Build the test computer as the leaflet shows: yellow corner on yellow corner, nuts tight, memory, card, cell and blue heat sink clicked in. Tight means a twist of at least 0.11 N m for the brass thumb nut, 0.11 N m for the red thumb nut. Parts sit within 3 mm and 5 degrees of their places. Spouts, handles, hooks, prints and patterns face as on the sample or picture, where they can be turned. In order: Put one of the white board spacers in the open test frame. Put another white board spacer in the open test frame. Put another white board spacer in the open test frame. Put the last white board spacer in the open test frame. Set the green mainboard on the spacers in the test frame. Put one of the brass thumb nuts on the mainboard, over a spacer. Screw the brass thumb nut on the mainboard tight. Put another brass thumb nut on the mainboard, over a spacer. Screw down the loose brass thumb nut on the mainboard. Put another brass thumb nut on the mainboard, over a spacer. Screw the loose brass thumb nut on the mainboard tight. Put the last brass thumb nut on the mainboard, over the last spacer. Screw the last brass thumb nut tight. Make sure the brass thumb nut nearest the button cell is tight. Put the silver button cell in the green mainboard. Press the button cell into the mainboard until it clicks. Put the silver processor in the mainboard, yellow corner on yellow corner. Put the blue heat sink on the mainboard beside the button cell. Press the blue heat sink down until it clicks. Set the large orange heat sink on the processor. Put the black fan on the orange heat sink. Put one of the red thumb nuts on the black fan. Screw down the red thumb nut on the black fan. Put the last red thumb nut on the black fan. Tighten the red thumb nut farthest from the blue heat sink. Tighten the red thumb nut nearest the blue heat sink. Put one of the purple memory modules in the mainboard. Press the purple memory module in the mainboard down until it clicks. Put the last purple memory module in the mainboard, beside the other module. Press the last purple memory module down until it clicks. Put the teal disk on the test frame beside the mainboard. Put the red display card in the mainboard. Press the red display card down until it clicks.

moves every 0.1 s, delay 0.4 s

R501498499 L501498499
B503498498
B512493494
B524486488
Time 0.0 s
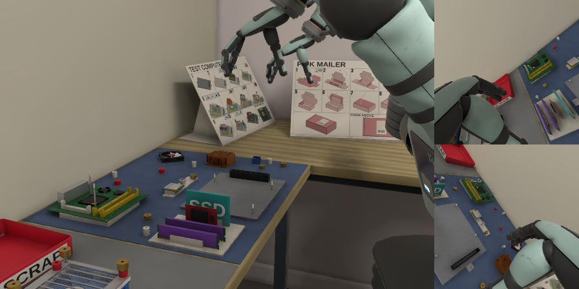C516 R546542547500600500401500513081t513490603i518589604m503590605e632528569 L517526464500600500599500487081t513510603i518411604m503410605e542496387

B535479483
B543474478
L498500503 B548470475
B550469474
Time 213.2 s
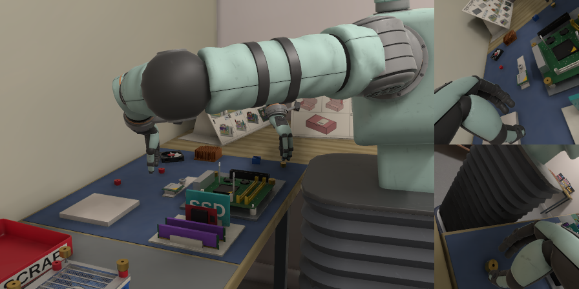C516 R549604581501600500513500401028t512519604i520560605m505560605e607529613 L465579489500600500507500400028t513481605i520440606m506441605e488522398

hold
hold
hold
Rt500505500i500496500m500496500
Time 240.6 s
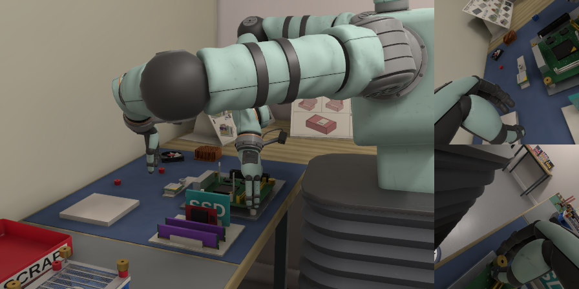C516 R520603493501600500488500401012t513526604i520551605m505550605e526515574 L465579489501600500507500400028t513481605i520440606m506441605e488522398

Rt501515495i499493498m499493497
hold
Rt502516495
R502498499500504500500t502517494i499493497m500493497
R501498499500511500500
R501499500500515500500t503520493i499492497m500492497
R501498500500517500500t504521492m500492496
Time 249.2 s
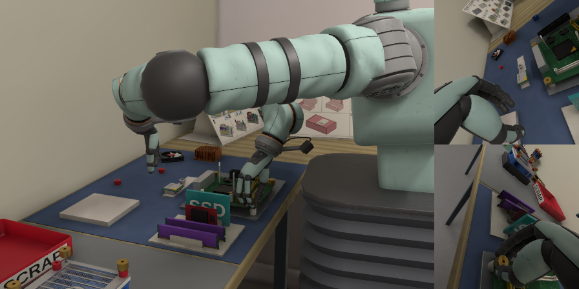C516 R520603493501600499416500446008t508529603i520548605m505551605e538549580 L465579489501600500507500400028t513481605i520440606m506441605e488522398

Rt513522490
Rt507512496i499494498m500495498
Rt500501500i501500500m499500500
Rt500499500i500501500m499501500
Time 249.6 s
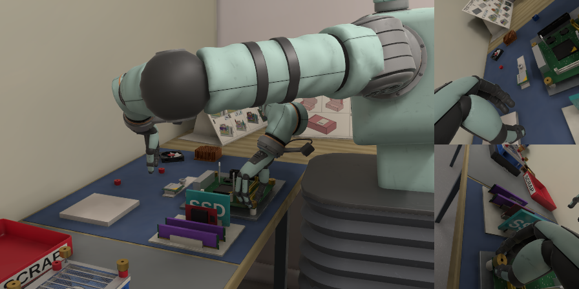C516 R520603494500600499412500453008t510529603i520550605m505548604e538550579 L465579489501600500507500400028t513481605i520440606m506441605e488522398

Rt500499500i500502500m500502500
Rt501498500i499502500
Rt501498500i500503500m500502500
Rt503496500i500504500m500505500
Rt504496500i500504500m500506500
Rt504497501m501506500
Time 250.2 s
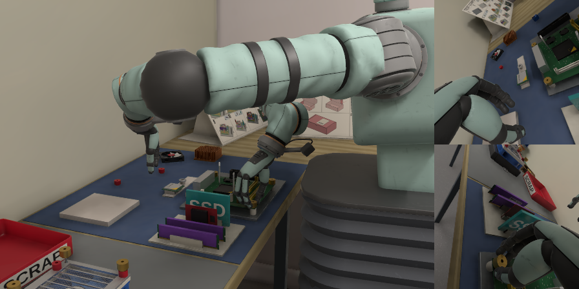C516 R520602493500600499412500453013t508526604i520552605m505551605e538550579 L465579489501600500507500400028t513481605i520440606m506441605e488522398

Rt502499501m501502500
hold
hold
R501499500500491500500
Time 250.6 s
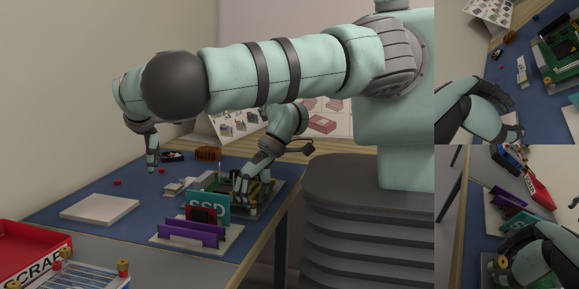C516 R520602493500600499412500453022t512522604i520556605m505557605e538550579 L465579489501600500507500400028t513481605i520440606m506441605e488522398

R501499500500474500500
R501499500500462500500
R501499501500459500500
R501498500500458500500
R501499500499458499500e473437479
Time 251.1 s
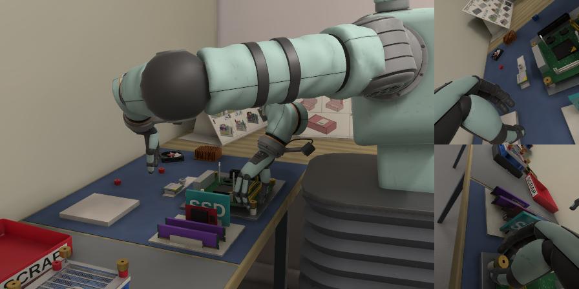C516 R520603493501600499418500443022t512522605i520556605m506557605e537545581 L465579489501600500507500400028t513481605i520440606m506441605e488522398

R499498500499468500500
Rt500499500
R500498500500497500500
hold
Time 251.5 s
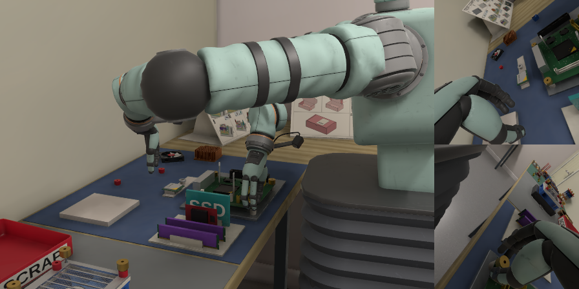C516 R521603493501600500468500405022t513522605i520556605m506557605e529523579 L465579489500600500507500400028t513481605i520440606m506441605e488522398

hold
Rt500505500i500495500m500496500
hold
Rt500505500m500496500
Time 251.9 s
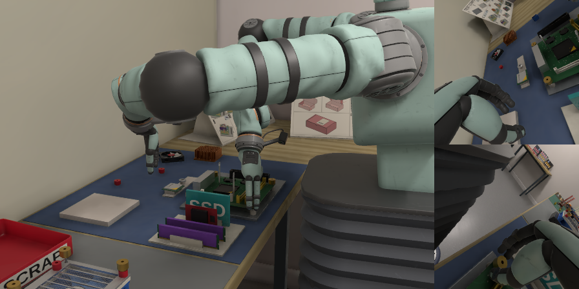C516 R520603493500600500488500401022t513522605i520556605m506557605e526516575 L465579489501600500507500400028t513481605i520440606m506441605e488522398

Rt500500499i500495500m500496500
Rt500500499m500496500
Rt500501499i500499500m500498500
Rt500509498i499498499m499499499
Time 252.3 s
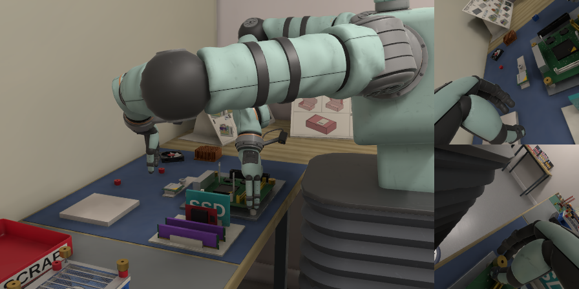C516 R520603493501600500488500401016t513525605i520552605m506553605e526516575 L465579489501600500507500400028t513481605i520440606m506441605e488522398

Rt501515496i499496498m499497498
Rt502520494i499493497m499494497
Ri499492497m500493497
Rt501520492i499491496m500492496
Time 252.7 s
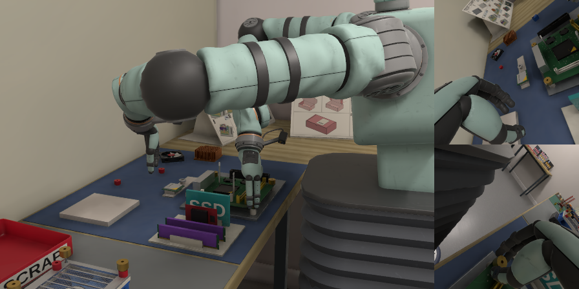C516 R520603493501600500488500401012t513525604i520550605m505551605e526516575 L465579489501600500507500400028t513481605i520440606m506441605e488522398

Rt501522491i498490496m500491496
Rt501523491
Rt501523490
Ri498490496
R501499499500503500500
R501499499500509500500
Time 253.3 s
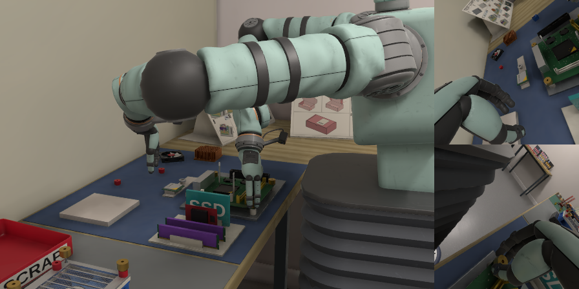C516 R520603493501600500488500401009t514528604i520549605m505550604e526516575 L465579489501600500507500400028t513481605i520440606m506441605e488522398

R501498499500514500500
R501498499500516500500
R500499499500516500500
R500499500500516501500m499489495
R500499500500516501500
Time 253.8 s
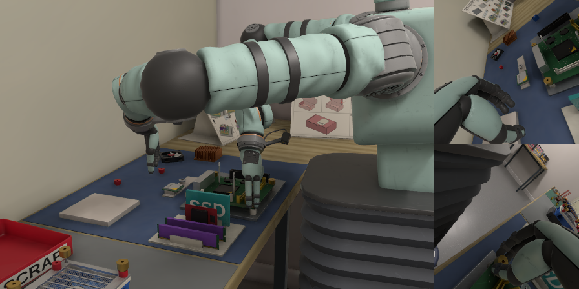C516 R520603493501600500473500404009t512528604i520548604m506551604e529523580 L465579489501600500507500400028t513481605i520440606m506441605e488522398

R499499500500515500500
R499498500500515500500
R500498499500516500500t506522491
R500498500500516501500
